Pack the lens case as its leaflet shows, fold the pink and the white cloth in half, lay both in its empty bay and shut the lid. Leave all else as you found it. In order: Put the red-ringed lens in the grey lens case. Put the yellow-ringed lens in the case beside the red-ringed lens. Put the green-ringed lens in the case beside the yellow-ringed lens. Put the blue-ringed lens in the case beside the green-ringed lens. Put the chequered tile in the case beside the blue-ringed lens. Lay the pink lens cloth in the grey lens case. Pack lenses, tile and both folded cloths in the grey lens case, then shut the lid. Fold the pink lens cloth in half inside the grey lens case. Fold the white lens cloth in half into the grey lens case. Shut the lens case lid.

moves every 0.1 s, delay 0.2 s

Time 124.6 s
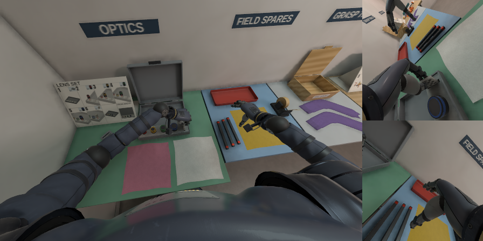C557 R576635350491594533474466590096t515488623i521606624m504606625r487607622l472604602e628587244 L503655348503598520402507481004t515464624i524445626m507444625r490459560l478459554e422609280 E491557

hold
hold
L500499499
L500500498
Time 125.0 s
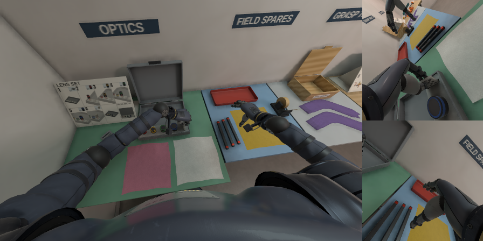C557 R576635350491594533474466590096t515488623i521606624m504606625r487607622l472604602e628587244 L503656348503598520402507481004t515464625i524445626m506444626r490458559l478460554e422609280 E491557

L500501497
L501501497499499500500
L500501499496499500500
L500502503492500499500
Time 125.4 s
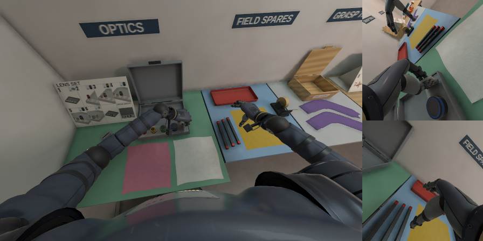C557 R576635350491594533474466590096t515488623i521606624m504606625r487607622l472604602e628587244 L504656347503598519402507481004t515464625i524445626m506444626r490458559l478460554e422610280 E491557

L499503506490501499500
L499506506490500499500
L499509505492500499500
L500511503495500499500
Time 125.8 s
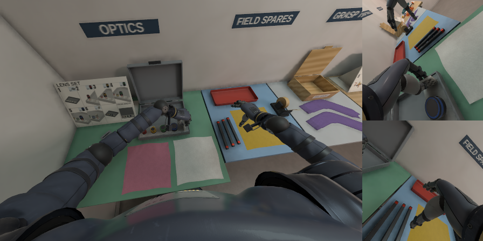C557 R576636350491594533474466590096t515488623i521606624m504606625r487607622l472604602e628587244 L503658348505600505402506480004t515464625i524445626m506444625r490458559l478460554e425608283 E491557

L500508502
L500506501
L500503501500500500500
hold
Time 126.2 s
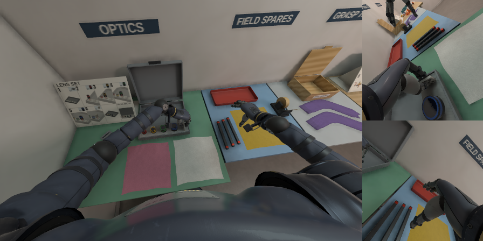C557 R576635350491594533474466590096t515488623i521606624m504606625r487607622l472604602e628587244 L503661349506600502402506480004t515464625i524445626m506444625r490458559l478460554e428608284 E491557

hold
L499500500t501494498i499503499m500502499
R498500499 L499499500t500498500i500501500m500501500
R495500498 L500495500t500501500i500499500m500499500
R492501496 L499490499t500502500i500498500m500498500
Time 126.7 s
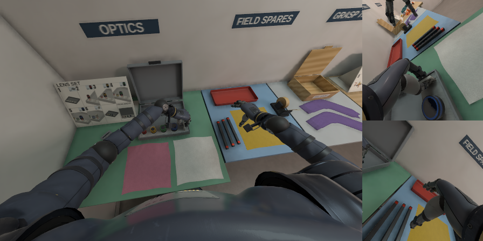C557 R576636350491594533474466590096t515488623i521606624m504606625r487607622l472604602e628587244 L503661349505600502402506480005t515464625i524445626m506444626r490458559l478460554e428608284 E491557

R486501492 L495482496t500503500i500497500m500496500
R480502488 L488477491t500504500i500496500m500496500
R473503485499500500500 L479477485500497500500t500508500i500490500m500491500r500501503l500500502e470498491
R468504483 L473482479499494500500t500506500r500502503e464500484
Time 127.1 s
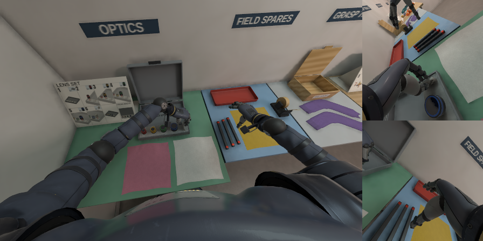C557 R569636346491594533475466591096t515488623i521606624m504606625r487607622l472604602e624592241 L500653346505600502402506479013t515469625i524441626m506439626r490458559l478460554e423607284 E491557

R466505482498500499500 L471490477499489500500r500502504
R466505482496501499500 L472496478499485500500r500501503l500500502
R467506482495501499500 L474499479499483500500i499500499
R467506483495501499500 L475500480498482500500r500500502l500500502
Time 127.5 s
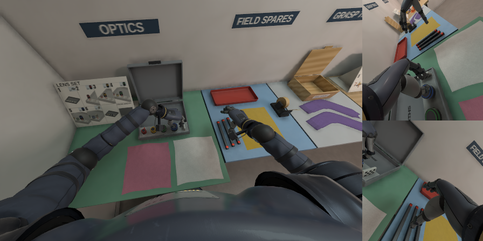C557 R557638339492595530475469592096t515488623i521606624m504606625r487607622l472604602e617602239 L490649338505600502407506465025t515474625i524433626m506433626r490460563l478460556e409608274 E491557

R466506483495500499500 L475501480498481501500
R466506482495500499500 L474501480499481501500r500499502l501501502
R466506482495501499500 L474501480499481501500
R466506482495501499500 L474501480499481501500
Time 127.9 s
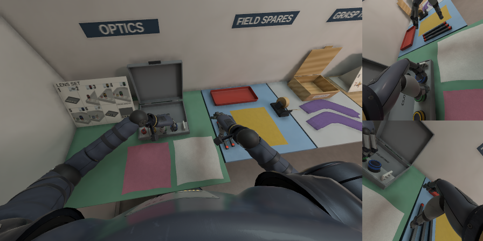C557 R543641331494597523475476594096t515488623i521606624m504606625r487607622l472604602e606612239 L479649329504600502420504441025t515474625i523433625m506433626r490460566l478460559e399610261 E491557

R466506482496501499500 L474501480499481501500
R467506483496500499500 L474501480499481501500
R467506483495500499500 L474501480499482501500
R467506482495501499500e470514501 L475501480499482501500
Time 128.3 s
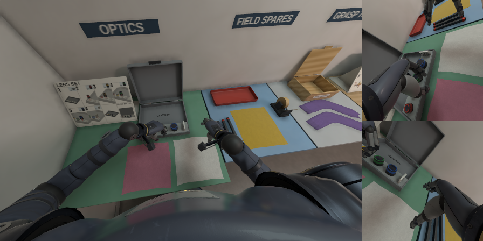C557 R529644323496599517476483596096t515488623i521606624m504606625r487607622l472604602e593621238 L468650321503600501440503420025t515474625i523433625m506433626r490460566l479461560e393611246 E491557

R466506482495501499500 L475501480499481501500
R466506483495501499500 L474501480499481501500
R466506482495501499500 L474501480499481501500
R466506482495500499500 L474501480499481501500
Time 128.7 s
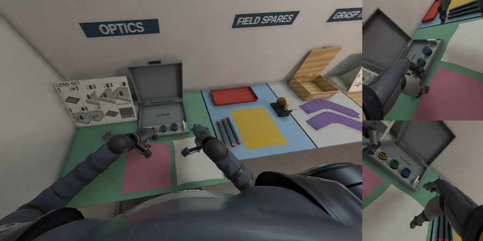C557 R515646315498600510477490597096t515488623i521606624m504606625r487607622l472604602e580627237 L457650312502600501464501407025t515474625i523433625m506433626r490460566l479461560e390611233 E491557

R466506482495500499500e478506508 L474501480499481501500
R467507483495501499500e487505519 L475501480499482501500
R468509483496501499500e491504522 L475504480499485501500
R469512483497500500500e490503520 L475509480499488501500
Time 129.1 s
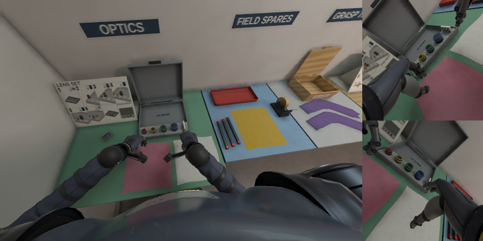C557 R500649307500600503478497598096t515488623i521606624m504606625r487607622l472604602e569629240 L446650303501600500491500400025t515474625i523433625m506433626r490460566l479461560e387608220 E491557

R470517484498500500500e487502509 L475515480500492501500
R471520484e484502498 L474519480
R472521484 L475521481500499500500
R475520486 L478521483
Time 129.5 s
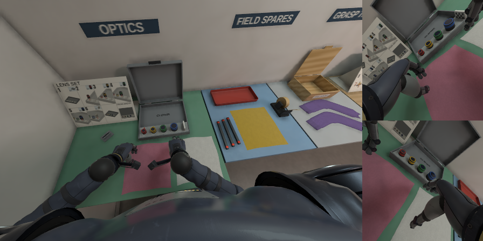C557 R487656300500600500479500598096t515488623i521606624m504606625r487607622l472604602e564631244 L435656294500600500503500400025t515474625i523433625m506433626r490460566l479461560e382600209 E491557

R481516490 L484516487
R489510494 L489510491
R495505496 L495505496
L499501499
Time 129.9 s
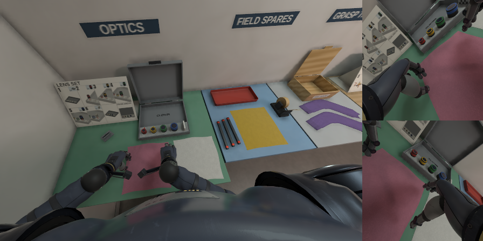C557 R479663295500600500479500598096t515488623i521606624m504606625r487607622l472604602e558631241 L428663288500600499504499400025t515474625i523433625m506433626r490460566l479461560e379593203 E491557

R500500500
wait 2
Lt500504501i500494502m500504497
Lt500515502i498481503m499516485
Lt500528500i495472501m499523468
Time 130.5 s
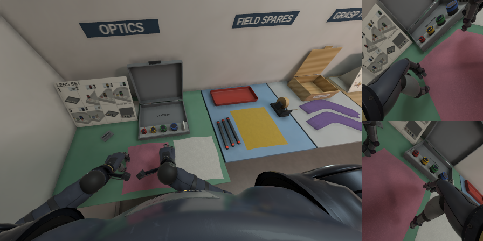C557 R479663295500600500479500598096t515488623i521606624m504606625r487607622l472604602e558631241 L427663288500600499504499400027t515475625i523432626m506434625r490460566l479461560e379592203 E491557

Lt500532497i495471497m500517458
Lt500523496i494481495m501506468
Li496491497
Lm501499494
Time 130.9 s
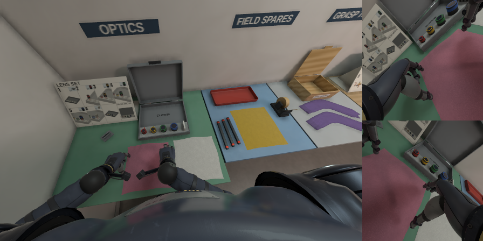C557 R479663295500600500479500598096t515488623i521606624m504606625r487607622l472604602e558631241 L427663288500600499504499400061t515505625i519400626m505457584r490460566l479461560e379592203 E491557

Lm500500498
hold
hold
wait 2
Ri499500500m500495500r500499500
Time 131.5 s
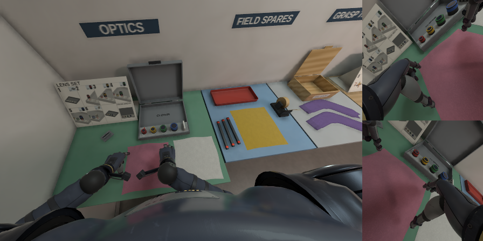C557 R479663295500600500479500598096t515488623i521606624m504606625r487607622l472604602e558631241 L427663288500600499504499400071t515512623i515395624m506456574r490460566l479461560e379592203 E491557

Ri497500500m500471496r500482501l500494503
Ri496500500m501447477r501452490l503467507
Ri496500500m502449460r502439461l507441489
Ri497500500m502471457r502459450l507445459
Rm501491473r501485460l502473455
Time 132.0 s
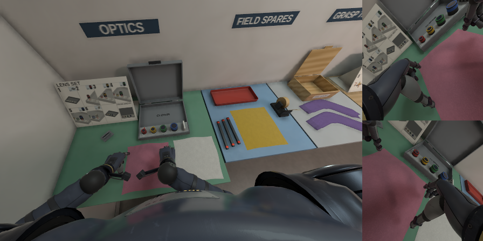C557 R479663295500600500479500598076t515488623i517605624m505553601r488555607l477566607e558631241 L427663288500600499504499400071t515512623i515395624m506456574r490460566l479461560e379592203 E491557

Rm500499490l501496474
Rm500500497l500502491
Rr501500498
Rl501501497
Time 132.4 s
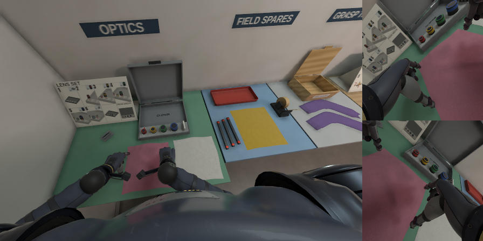C557 R479663295500600500479500598071t515488623i515604624m506544575r490540568l478539563e558631241 L427663288500600499504499400071t515512623i515395624m506456574r490460566l479461560e379592203 E491557

Rl501500498
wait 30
R500501500t500502501i500498501 L500501500t500496501i500501500
R500502500t500510501i500490501 L500503500t501490502i500509502
R500504500t500512501i500490501 L500505500t500490501i499510501
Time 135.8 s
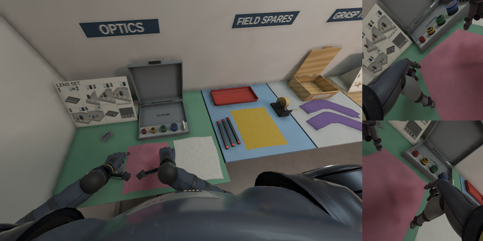C557 R479663295500600500479500598069t515489623i515602625m506544574r491540567l479539559e558631241 L427664288500600499504499400068t515510623i515396624m506456574r490460566l479461560e379592203 E491557

R500506500t500511503i500491502m500500499r499500499 L500506501t500493501i500508501
R500507500t500500501i500499500m500499500 L500506501t500499500i500501500
R500508500t500497499 L499507500t500490501i500509501m500500498r500500498l500500499
R500508500 L500508500t500498500i500502500m501500500r500500499l500501500
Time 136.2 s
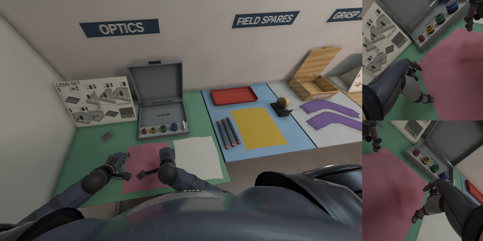C557 R479666295500600500479500598053t515500626i515592627m506544574r490540566l479539559e558631241 L427666288500600499504499400056t515502625i515405625m506456574r490460566l479461560e380594203 E491557

R500508500t500500499 L500508500t500493501i500508501m500500499l500500499
R500508500t500503500m500501500 L500508500t500503499i500497499m500500501r500500501l500500501
R500509501t500516502i500484501m500501498r500501499l500500499 L500509500
R500509501t500502500i499500500m500501500r500501500l500500501 L500509500i500495499
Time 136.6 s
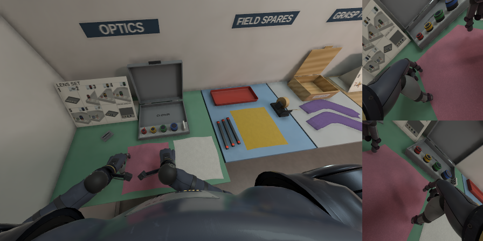C557 R479669295500600500479500598056t515498625i515594626m506543574r490540566l479539559e559631241 L427669288500600499504499400046t515496625i515411626m506456574r490460566l479461559e381595203 E491557

R500509500t500507500i500493500m500500499r500500499l500500499 L500509500
R500507500t500494499i500508499m500500501r500500501l500500501 L500507500
R500504500 L500504500
R500503500i500507499 L500503500
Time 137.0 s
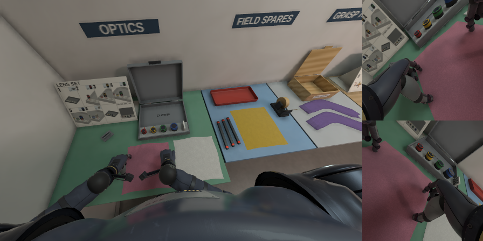C557 R478672295500600500479500598045t515505625i515587626m506544573r490540565l478539559e559631241 L427673289500600500504500400053t515500624i515407625m506456574r490460566l479461560e383597202 E491557

Rt500494499i500507499
Rt500493499i500508499
Rt500493499 Lt500500501
Rt500495499i500509499
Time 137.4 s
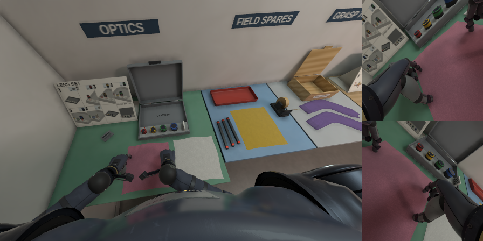C557 R478673295500600500479500598050t515501625i515589626m506544574r490540566l478539560e559631241 L427673289500600500504500400053t515500624i514407625m506456574r490460566l479461560e383597203 E491557

Rt500503500i500501499 Lt501494500i501505500
Rt500513500i500491499 L499503500t501490500i501513501
Rt500514501i500490500 Lt500489500i500514501
Rt500502500i500487500 Lt500499500i500503500
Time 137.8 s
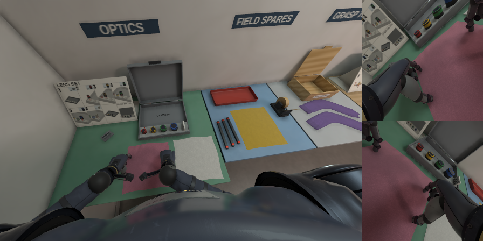C557 R478673295500600500479500598050t515501624i515587625m506544574r490540566l478539560e559631241 L427672289500600500504500400048t515497624i515410625m506456574r490460566l479461560e383597203 E491557

Ri500487500 Lt501485500i502516500m500500498r500500498l500500498
Ri500488500 Lt502469497i503531496m500500497r500500497
Ri501488500 Lt503457492i504542491m500500497l501500497
R501502498t501510501i502493500l501500499 Lt503459488i504538487m500500497r500500497
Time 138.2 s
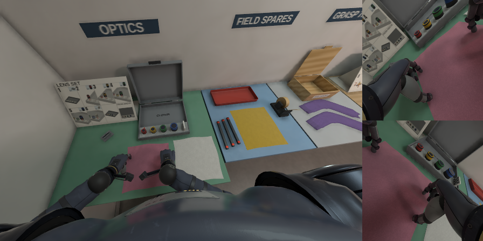C557 R478673295500600500479500598045t515501624i514579625m506544574r490540566l478539560e559631241 L427672289500600500504500400033t515487625i516422625m506456572r490460564l478461558e383597202 E491557

Rt501527498i503478495m500500497r500500497l501500497 Lt504464486i504523489m500500497r500500497l501499497
Rt503541493i505465488 Lt502479492i503515495m500500497r500500497
Rt504544490i505466486m500500497r500500497l501500497 Lt501485495i501510498m500500497r500500497l500500498
Rt503533489i503478490m500500497r500500497l501500497 Lt501490497i501506499m500500497r500500497l500500498
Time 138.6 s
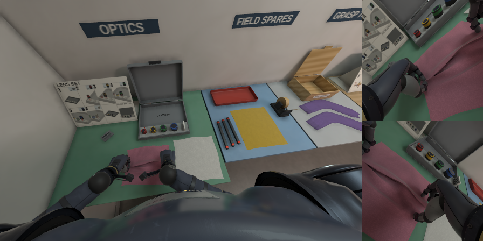C557 R478673295500600500479500598012t515522623i518555620m506544572r490540564l479539558e559631241 L427673289500600499504499400000t516463621i517448620m506456569r491460561l479460555e383597203 E491557

Rt501520492i502486495m500500497 Lt500493498i500503500m500500497l500500498
Rt501516494i501490497m500500497r500500497l500500498 Lt500496500i500500501m500500497r499499498l500499498
Rt500511497i500495500m500500497r500501497l500500498 Lt500498501i500498502l500499498
R500500501t500506499i498499501m500500497l500501498 L499501500t499500501i499497502m500499498
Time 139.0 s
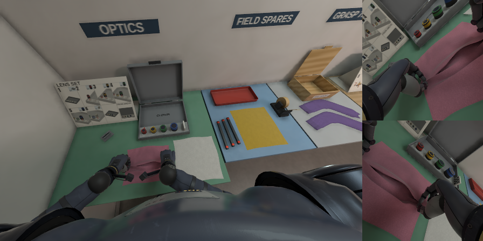C557 R478673295500600500479500598000t517534622i520547619m506544568r490540561l479539555e559631241 L427673289500600500504500400000t516463622i517448622m506456565r490459558l479460552e383597203 E491557

Rt500503500i496501502m500500497r500501497l500501498 Lm500499500r500498500l500499500
R500499500t501501500i498501502m500500497 Lt499502501i499498501m500500502r500499501l500500502
Rt501500501i499502502m500501498r500501499l500501499 L499501500m500501504r500500503l501501503
Rt501499501i499502502m500501501l500501500 Lt499502501i499497501m500501505r500501503l501501503
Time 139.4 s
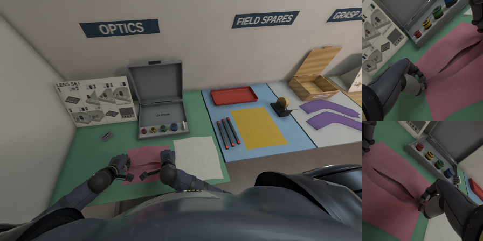C557 R479673295500600500479500598000t514534622i518549622m506544564r490541557l479540552e559631241 L427673289501600500504500400000t516462623i516445624m507456564r490458558l478459552e383597202 E491557

Rm500500503r500501502l500500502 L499500500m500500504r500501503l501501503
R499499500m500499504r500500503l501499503 Lt499503501m500500503r500501503
Rm500499504r500499503l501499503 Lm500500503l500501502
Rt500499501i500501501m500500503r500499503l501499503 Lr500500502
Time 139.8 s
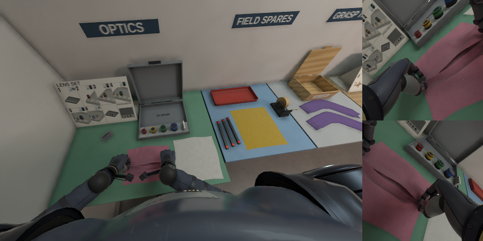C557 R479672295500600500479500598000t515533623i517550624m506544567r490542560l479540554e559631240 L427672289500600500504500400000t516464624i516444624m507457570r490459562l479460556e383597202 E491557

Rt500495501i498515501m500500505r500499505l500499504 Ll500500501
Rt500493501i498517501m500500506r500499505l500499504 Lm500500501r500500501l500500501
Ri499515500m500500502r500499503l500500502 Li500498501r500500501
Ri499510500m500500502l500500501
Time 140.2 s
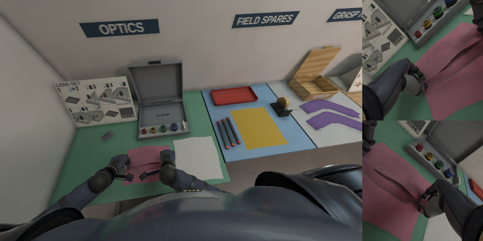C557 R478672295500600500479500598011t515527624i515563625m506544573r490540565l479539559e559631241 L427672289500600500504500400000t515464624i516444624m507457572r490459564l479461558e383597202 E491557

Ri499507500r500500501 L500500500
Lm500500501
Lt500501500
Ri500499500
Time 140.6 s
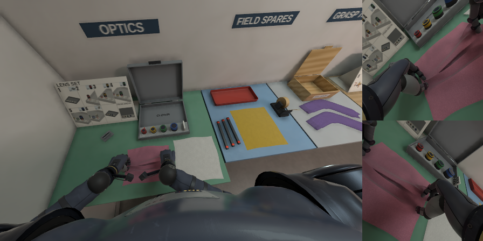C557 R478672295500600500479500598017t515526625i515571625m506544574r490540566l479539559e559631240 L427672289500600499504499400000t515465624i516443625m507457572r490459564l478461558e383597202 E491557

Ri500497500
Rt500506500i500495500 Lt500498500i500502500
Ri500495500 Lt501494498i501506498m500500498r500500499l501500499
Ri500495500 Lt501490497i501509497m500500497r500500497l501499497
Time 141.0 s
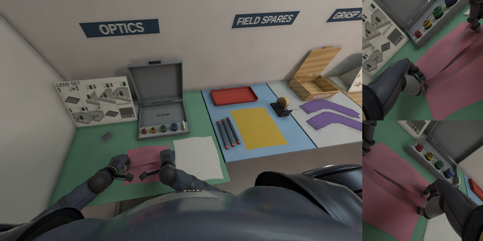C557 R478672295500600500479500598013t515528625i515568625m506544574r490540566l479539559e559631241 L427672289500600500504500400000t515464624i516444625m507457573r490459564l478461558e383597202 E491557

Rt500505500i500495500 Li501509497m500500497
Rt500505500i501495500 Lt500491497m500500497r500500497l500500498
Rt500505500i501494500 Lm500500497r500500497l500500498
Rt500506500i501494500 Lm500500497l500500498
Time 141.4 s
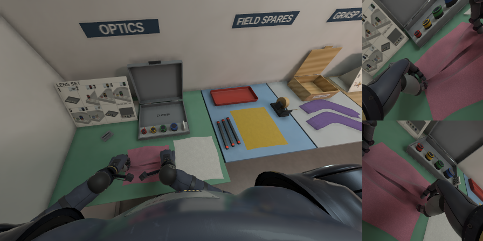C557 R478672295500600500479500598004t515534625i516563626m506544574r490540566l479539559e559631240 L427672289500600500504500400000t516462623i516446625m507456569r490459561l479460555e383597202 E491557

Rt500506500i500494500 Lm500500497r500499497l500499498
Rt500506500i501494500 Lm500500497l500499498
Rt500508499i501493499 Lm500500497r500499498
Rt500507499i501492499 Lm500499498l500499499
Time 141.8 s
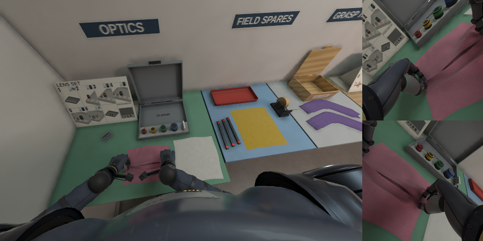C557 R478672295500600500479500598000t515540625i516558626m506544574r490540566l479539559e559631240 L427672289500600500504500400000t516462623i516446625m507456565r490459557l478459552e383597202 E491557

Rt500506499i501492498 Lm500499498r499499499l500499499
Rt500504498i501494498
Rt501510497i502489497m500500498r500501498l500500499 Lr500499499
Rt501514495i503485495m500500497r500500497l501500497
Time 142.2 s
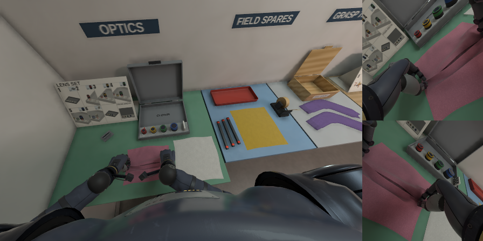C557 R478672295500600500479500598000t515542625i516556627m506544574r490540566l479539559e559631241 L427672289500600500504500400000t516462623i516446625m507455563r490458556l478458551e383597202 E491557

Rt501515495i502484494m500500497
Rm500500497r500500497l501501497
Rm500500497r500500497
Rm500500497r500500497l500500498
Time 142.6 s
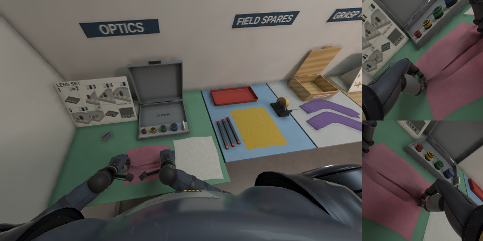C557 R478672295500600500479500598000t515542625i516555626m506544571r491540563l479539556e559631241 L427672289500600500504500400000t516462623i516446625m507455563r490457556l478458551e383597202 E491557

Rm500500497r500500497l500500498
Rm500500497l500500498
Rm500500497r499501497l500501498
Rm500500497l500501498
